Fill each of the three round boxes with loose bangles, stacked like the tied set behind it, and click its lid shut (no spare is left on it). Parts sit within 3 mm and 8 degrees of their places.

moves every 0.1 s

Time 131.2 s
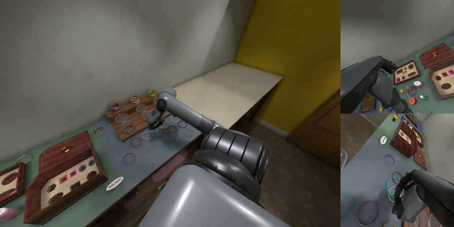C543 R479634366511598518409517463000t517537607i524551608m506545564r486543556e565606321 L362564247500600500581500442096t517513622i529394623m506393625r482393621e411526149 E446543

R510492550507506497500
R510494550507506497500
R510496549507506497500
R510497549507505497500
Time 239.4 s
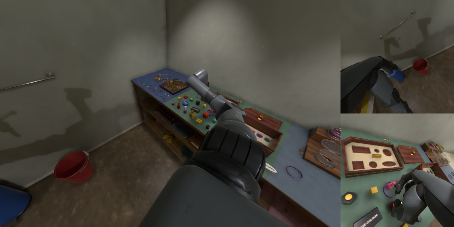C543 R566634427486599502598514484004t517532607i525561609m506544575r487540567e562585340 L362564247500600500581500442096t517513622i529394623m506393625r482393621e411526149 E446543

R501501500 B550499483
B539499487
B524499493
hold
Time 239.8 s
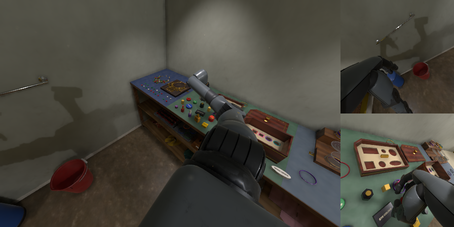C543 R567635426487599502598513484004t517532607i525561609m506544575r487540567e562585338 L362564247500600500581499442096t517513622i529394623m506393625r482393621e412526148 E446543

hold
hold
hold
hold
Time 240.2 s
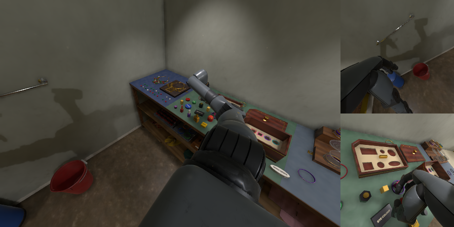C543 R566635427486599502598514484004t517532607i525561609m506544575r487540567e560585340 L362563247500600500581500442096t517513622i529394623m506393625r482393621e410526149 E446543

hold
hold
hold
hold
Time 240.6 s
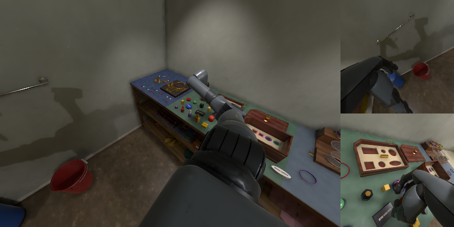C543 R566635427486599502598514484004t517532607i525561609m506544575r487540567e561585339 L362564247500600500581500442096t517513622i529394623m506393625r482393621e411526149 E446543

hold
R507500493499500500500t500496500i500504500 B500500500
R516501485498500500500t500494501i500506500
R526503477497500499500t500494500
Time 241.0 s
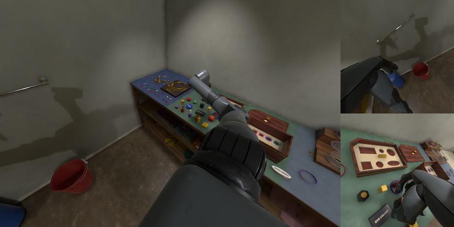C543 R570635423486599501598514484009t517529607i526564609m506544575r487540567e565586337 L362564247500600500581500442096t517513622i529394623m506393625r482393621e411526148 E446543

R532506472495500499500
R531513472493500499500
R526520477491500499500
R515526487489500499500
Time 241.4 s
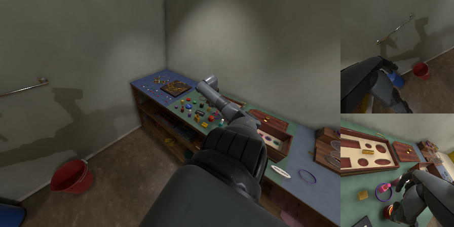C543 R582640412488599491598510483013t517526607i526567609m506544575r487540567e572588330 L362564247500600500581500442096t517513622i529394623m506393625r482393621e410526149 E446543

R505527496490500498500
R500523501492500498500
R499517501495500499500
R499509500
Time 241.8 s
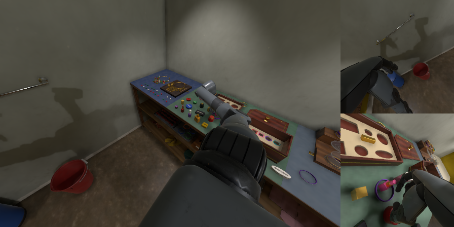C543 R584650411490597479598506482013t517526607i526567609m506544575r487540567e565589334 L362564247500600500581500442096t517513622i529394623m506393625r482393621e411526148 E446543

R500503499499500500500
hold
hold
hold
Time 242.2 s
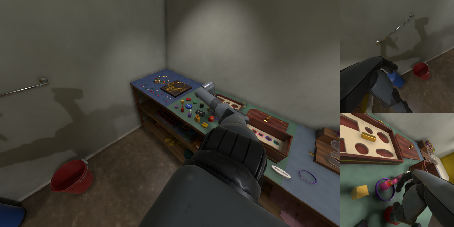C543 R584651411490597478598506482013t517526607i526567609m506544575r487540567e564589335 L362564247500600500581500442096t517513622i529394623m506393625r482393621e411526149 E446543

R500502501
R500505500
R500506500
R500506501501500500500
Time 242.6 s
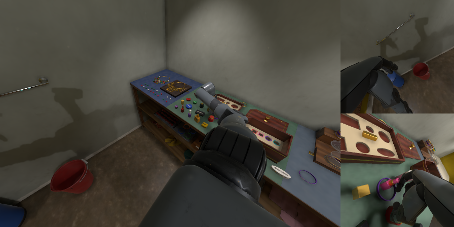C543 R584653411490597478598506482013t517526607i526567609m506544575r487540567e564590336 L362564247500600500581500442096t517513622i529394623m506393625r482393621e411526149 E446543

R500505501
R499505500
R499505500
R500506500
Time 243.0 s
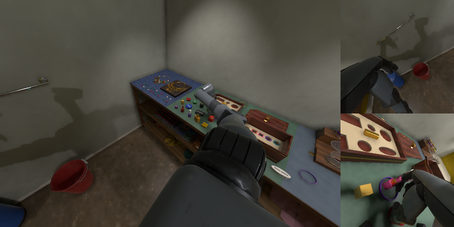C543 R583655411490597479598506482013t517526607i526567609m506544575r487540567e563590336 L362564247500600500581500442096t517513622i529394623m506393625r482393621e411526149 E446543

R501506500
R501506499
R500506500
R500506500
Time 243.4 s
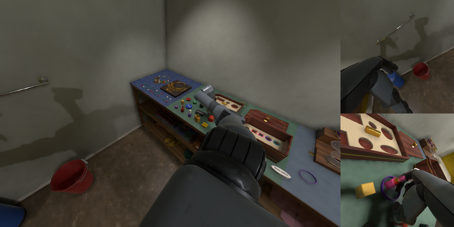C543 R584658411490597479598506482013t517526607i526567609m506544575r487540567e561591336 L362564247500600500581500442096t517513622i529394623m506393625r482393621e411526149 E446543

R500505500
R500504500
hold
hold
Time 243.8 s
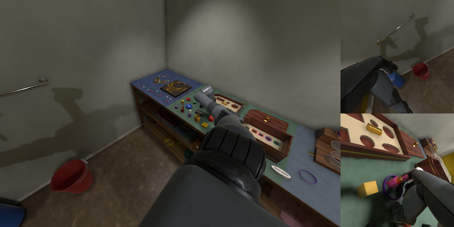C543 R584659411490597479598506482013t517526607i526567609m506544575r487540567e560592336 L362564247500600500581500442096t517513622i529394623m506393625r482393621e411526148 E446543

hold
R500501500
R500503499
R500504499
R500504500
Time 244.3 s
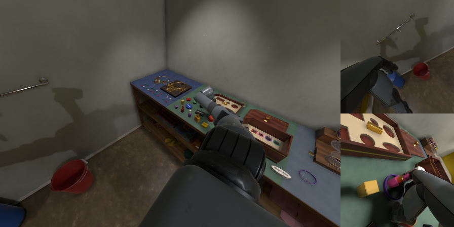C543 R584661411490597479598506482013t517526607i526567609m506544575r487540567e560592336 L362564247500600500581500442096t517513622i529394623m506393625r482393621e411526148 E446543

R500503500
R499502500
R499503499t501504500i500495500
R499502500
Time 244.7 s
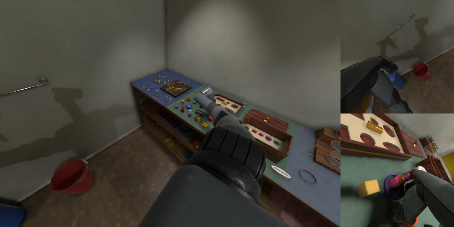C543 R584661411490597479598506482010t517527607i526564609m506544575r487540567e560592337 L362564247500600500581500442096t517513622i529394623m506393625r482393621e411526149 E446543

Rt500504500
Ri500495500
Rt500502500
Rt500502500i499496500
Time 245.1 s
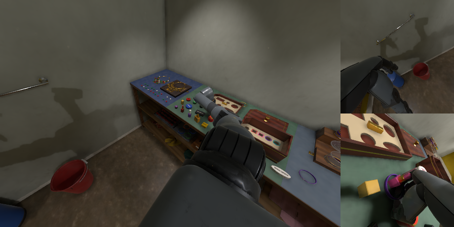C543 R584661411490597479598506482004t517531607i525559608m506544575r487540567e560592336 L362564247500600500581500442096t517513622i529394623m506393625r482393621e411526149 E446543

Rt500502500i500496500
Rt500503500i500496500
Rt500504500i500496500
Rt500504500i500496501
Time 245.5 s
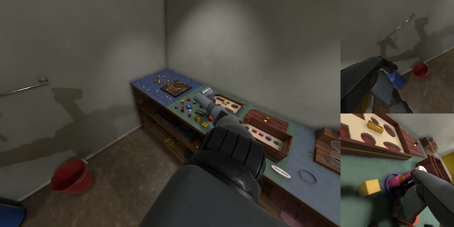C543 R583662411490597479598506482000t517534607i525554608m506544575r487540567e559592336 L362564247500600500581500442096t517513622i529394623m506393625r482393621e411526149 E446543

Rt500504500i500496501
Rt500500499i500501500
Rt501502498i500499498m500500499r500500499
Rt501504498i500497497m500500497r500500497
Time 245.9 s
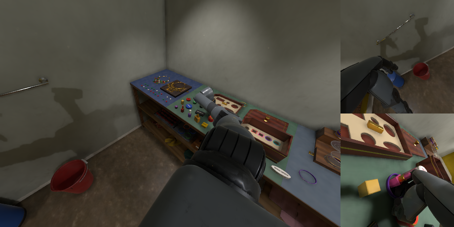C543 R583662411490597479598506482000t517536607i524553608m506544574r487540566e560592336 L362564247500600500581500442096t517513622i529394623m506393625r482393621e411526149 E446543

R500501500
Rt501504499i500496498m500500497r500500497
R500501499m500500497r500500497
R500502499i500495498m500500497r500500497
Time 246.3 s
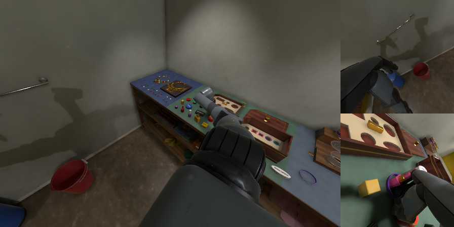C543 R583662411490597479598506482000t517536607i524553608m506544570r487540562e560592336 L362564247500600500581500442096t517513622i529394623m506393625r482393621e411526149 E446543

Rm500500497r500500497
Rt501504498m500500497r500500497
hold
Rm500500497r500501498
hold
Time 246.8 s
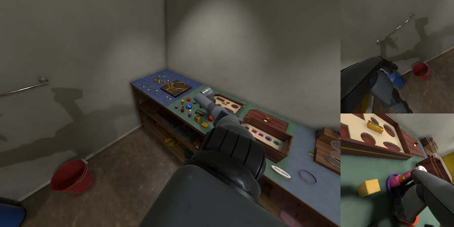C543 R584662411490597479598506482000t517536607i524552608m506544567r487541559e560592336 L362564247500600500581500442096t517513622i529394623m506393625r482393621e411526149 E446543

Rm500500497r500501498
hold
hold
R499499501499500500500m500501499r500501499
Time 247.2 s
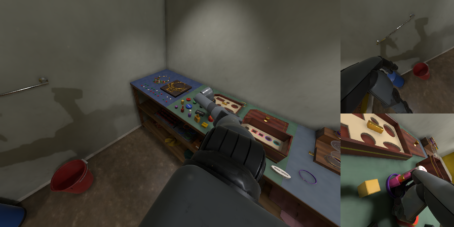C543 R584662411490597479598506482000t517536607i524552608m506544564r487542557e560592336 L362564247500600500581500442096t517513622i529394623m506393625r482393621e411526149 E446543

R499497502
R499495502499500501500t501504499i500497498r500501500
R499493502i500496498
R499492502
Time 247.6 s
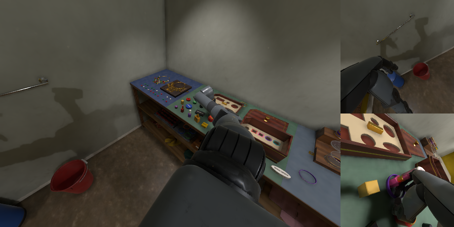C543 R583660411489597478598507482000t517537607i524552608m506545563r486543556e559592337 L362564247500600500581500442096t517513622i529394623m506393625r482393621e411526149 E446543

R499492502t501504498i500495497
R499491503500500499500
R500491503
R500491503
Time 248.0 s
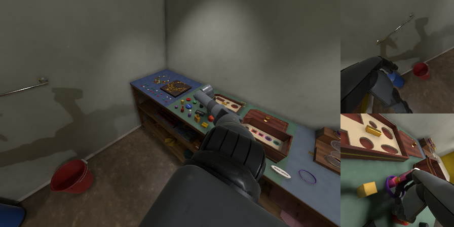C543 R583657411490597478598506481000t517537607i524552608m506545563r486543556e560591337 L362564247500600500581500442096t517513622i529394623m506393625r482393621e411526149 E446543

R501491503501499500500
R502492502
R502493501501500500500t500502500i500497499
R501491500503500500500t500501500i500498499m500499502r500499501
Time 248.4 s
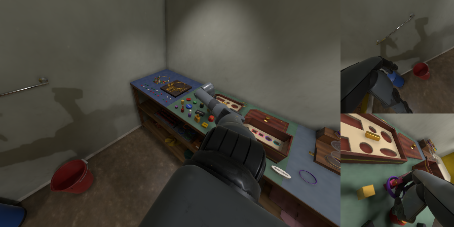C543 R583654412489597480598507482000t517537607i524552608m506545563r486543556e561590337 L362564247500600500581500442096t517513622i529394623m506393625r482393621e411526148 E446543

R501486499506500501500m500499503r500499503
R500482498509500502500m500499504
R500479497511500502500r500499503
R500477496510500501500
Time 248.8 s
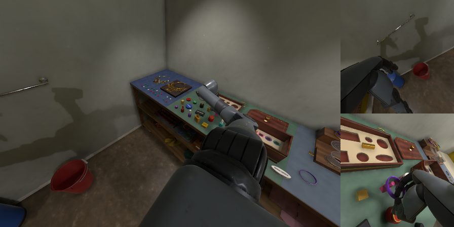C543 R583646412487599493598511483000t517537607i524552608m506544567r487541560e571591330 L362564247500600500581500442096t517513622i529394623m506393625r482393621e411526149 E446543

R500477497509500501500
R500481499506500501500m500500501e512497490
R500485500503500501500e508495496
R500491500501500500500
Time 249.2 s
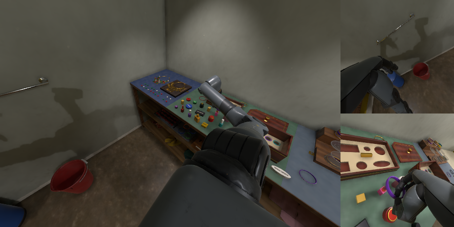C543 R583638412486599502598514484000t517537607i524552608m506544568r487541560e577590325 L362564247500600500581500442096t517513622i529394623m506393625r482393621e411526149 E446543

hold
hold
hold
R500492500
R499484501499499500500
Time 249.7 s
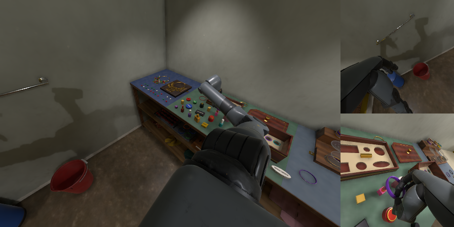C543 R583636412486599501598514484000t517537607i524552608m506544568r487541560e577589325 L362564247500600500581500442096t517513622i529394623m506393625r482393621e411526148 E446543

R499484501498496501500
R499489502496491501500
R499491502495488501500
R499491503494486501500
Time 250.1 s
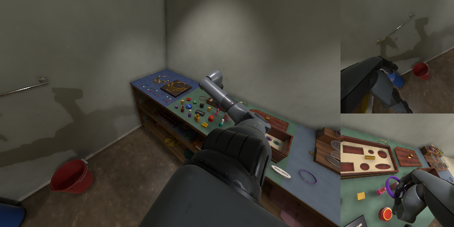C543 R583631412485599494599514495000t517537607i524552608m506544568r487541560e578586326 L362564247500600500581500442096t517513622i529394623m506393625r482393621e411526149 E446543

R498491503494485501500
R497491504494486501500
R496493505495487501500
R496495505496488501500
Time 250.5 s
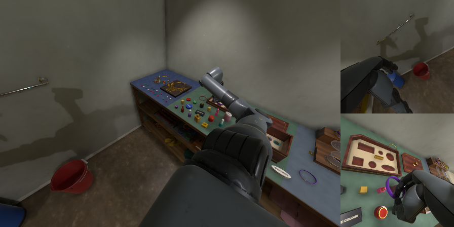C543 R582627414486598483598516514000t517537607i524552608m506544568r487541560e578582328 L362564247500600500581500442096t517513622i529394623m506393625r482393621e411526149 E446543

R497497504496491501500
R497498503497493501500
hold
R500500500
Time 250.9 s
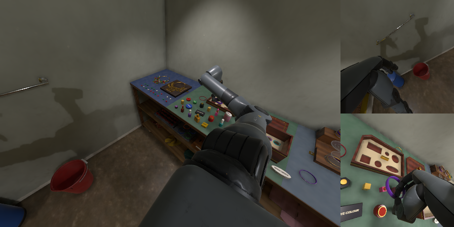C543 R580626415487596477595518524000t517537607i524552608m506544568r487541560e577581330 L362564247500600500581500442096t517513622i529394623m506393625r482393621e411526148 E446543

hold
hold
B497500500
B488500500
B475500500
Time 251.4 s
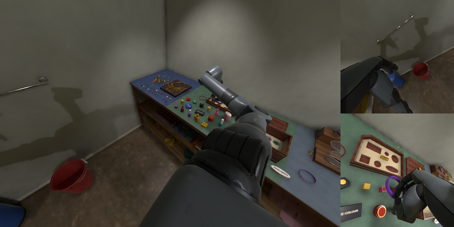C543 R581626414487596477595518524000t517537607i524552608m506544568r487541560e578580329 L362564247500600500581500442096t517513622i529394623m506393625r482393621e412526148 E446543

B462500500
B452500500
B444500499
B440500499
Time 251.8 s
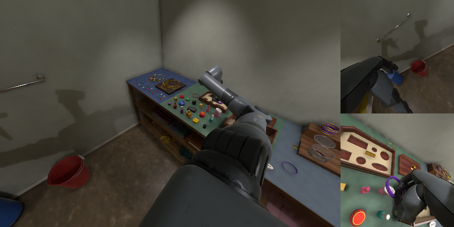C543 R581626415487596477595518524000t517537607i524552608m506544568r487541560e577581330 L362564247500600500581500442096t517513622i529394623m506393625r482393621e411526149 E446543

B438500500
B438500500
B442500500
B449500500
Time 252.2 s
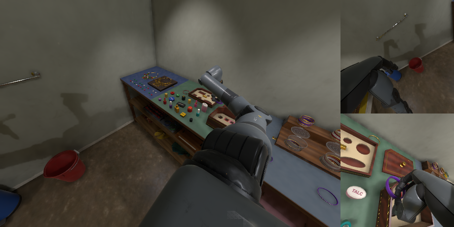C543 R580626415487596477595519524000t517537607i524552608m506544568r487541560e577581330 L362563247500600500581500442096t517513622i529394623m506393625r482393621e410526149 E446543

B458500500
B470500500
B483500500
B495500499
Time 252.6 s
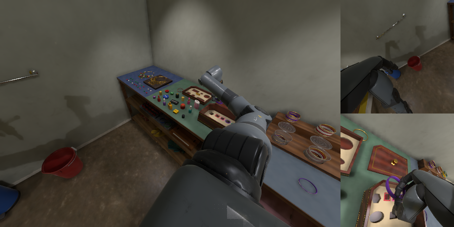C543 R580626415487596477595519524000t517537607i524552608m506544568r487541560e576581330 L362563247500600500581501442096t517513622i529394623m506393625r482393621e410526149 E446543

B505500493
B513500484
B519500473
R501500501 B526499464
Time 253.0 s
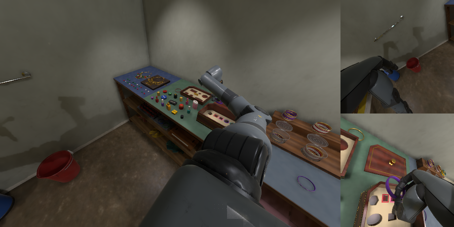C543 R580626415487596477595518524000t517537607i524552608m506544568r487541560e577581330 L362564247500600500581500442096t517513622i529394623m506393625r482393621e411526149 E446543

L500500502 B532499455
B538498449
R499501501 L499501503 B543498442
R500501500 B548497436
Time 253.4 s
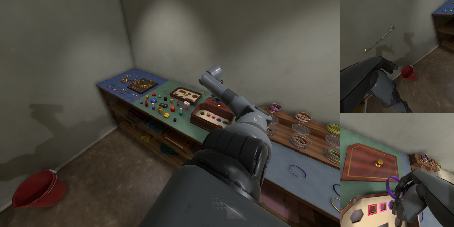C543 R581626415487596477595518524000t517537607i524552608m506544568r487541560e577581330 L362564248500600500581500442096t517513622i529394623m506393625r482393621e410526149 E446543

B552497431
B555496426
B557496423
R501501501 B558495421
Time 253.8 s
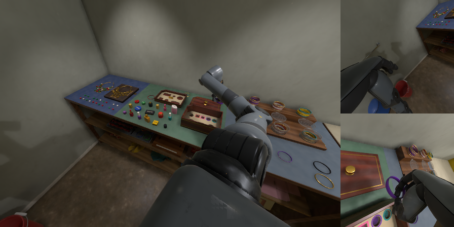C543 R581626415487596477595518524000t517537607i524552608m506544568r487541560e578581329 L362564248500600500581500442096t517513622i529394623m506393625r482393621e411526149 E446543

B560495421
L501499501 B560495421
B559495423
B558496424
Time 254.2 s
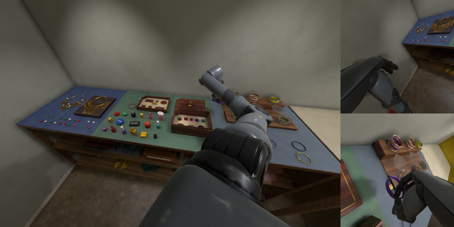C543 R581626415487596477595518524000t517537607i524552608m506544568r487541560e578581329 L362564248500600500581500442096t517513622i529394623m506393625r482393621e411526149 E446543

B555496428
B551496433
B547496436
R501500500 B543497444
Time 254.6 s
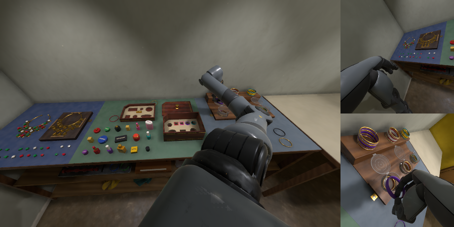C543 R581626414487596477595518524000t517537607i524552608m506544568r487541560e578581329 L362564248500600500581500442096t517513622i529394623m506393625r482393621e411526149 E446543

R500500500 L501499499 B538498453
B531498461
L501500497 B525498466
R501499499 L502499497 B519499475
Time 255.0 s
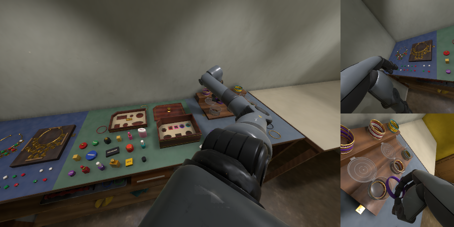C543 R581626414487596477595518524000t517537607i524552608m506544568r487541560e578581329 L362564248500600500581500442096t517513622i529394623m506393625r482393621e411526148 E446543

R501499499 B512499486
R499499500 L501499498 B505499495
hold
hold
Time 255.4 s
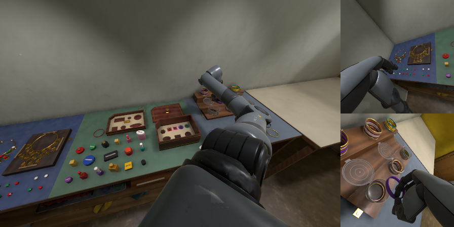C543 R581626415487596477595518524000t517537607i524552608m506544568r487541560e577580329 L362564247500600500581500442096t517513622i529394623m506393625r482393621e411526148 E446543

hold
hold
hold
hold
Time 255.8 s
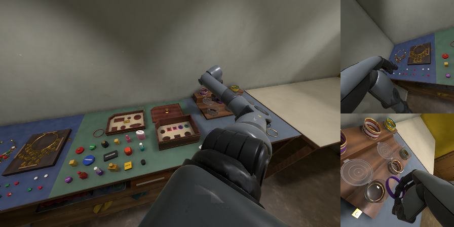C543 R581626415487596477595518524000t517537607i524552608m506544568r487541560e577580329 L362564247500600500581500442096t517513622i529394623m506393625r482393621e411526148 E446543

hold
hold
hold
B500500500 E499498
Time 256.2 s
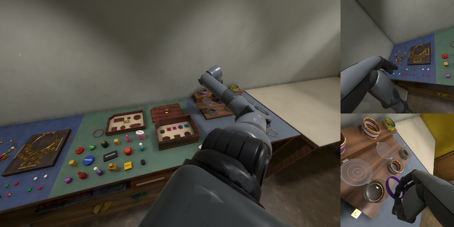C543 R580626415487596477595518524000t517537607i524552608m506544568r487541560e577581330 L362564247500600500581500442096t517513622i529394623m506393625r482393621e411526149 E446543

E492487
E482469
E475458
E478464
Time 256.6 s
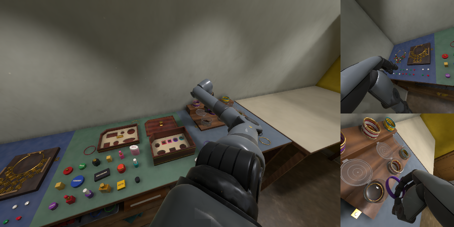C536 R567628419489596476593518531000t517537607i524552608m506544568r487541560e570583334 L362566236500600500585500448096t517513622i529394623m506393625r482393621e417528141 E442536

hold
hold
hold
hold
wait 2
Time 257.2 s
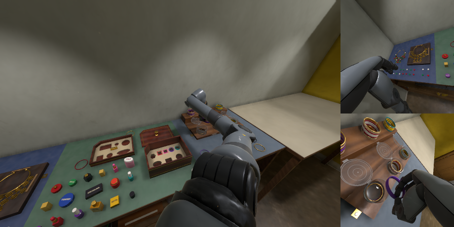C533 R561629421490596476592518534000t517537607i524552608m506544568r487541560e567584336 L361567232500600500587500451096t517513622i529394623m506393625r482393621e420529138 E440533

R501494501
R501490502500499500500
R501496502498493500500
R501505502496487500500
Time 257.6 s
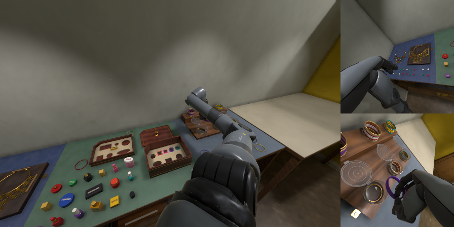C533 R561627422491596474591519537000t517537607i524552608m506544568r487541560e567582336 L361567232500600500587500451096t517513622i529394623m506393625r482393621e420529138 E440533

R500510502496484500500
R500512502496483500500
R500512502496482500500
R500511502496482500500
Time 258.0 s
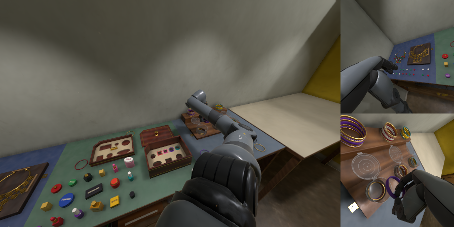C533 R562632422498594466578522558000t517537607i524552608m506544568r487541560e567582336 L361567232500600500587500451096t517513622i529394623m506393625r482393621e420529138 E440533

R500512501495483499500
R500512501495483499500
R499511502496484500500
R500510501497485501500
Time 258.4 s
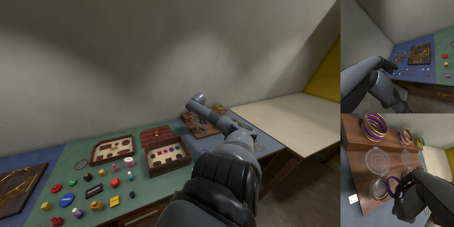C533 R562637423509591460561527574000t517537607i524552608m506544568r487541560e568582336 L361567232500600500587500451096t517513622i529394623m506393625r482393621e420529138 E440533

R500508501497488500500
R500505500498491500500
R499502500
Re502497500
